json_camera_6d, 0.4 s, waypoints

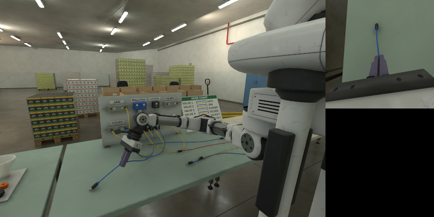R -186 256 711, -37 92 -13, -64 -15 75, 2. Base. Camera 475, 1 -98 -21
{"arm": {"position": [-0.186, 0.256, 0.711], "rotation": [-0.670, -0.362, -0.648, -0.643, -0.152, 0.750], "gripper": 0.002}, "base": [0.000, 0.000, 0.000]}

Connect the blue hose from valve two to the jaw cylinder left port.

{"arm": {"position": [-0.147, 0.294, 0.755], "rotation": [-0.673, -0.376, -0.637, -0.633, -0.153, 0.759], "gripper": 0.000}, "base": [0.000, 0.000, 0.000]}
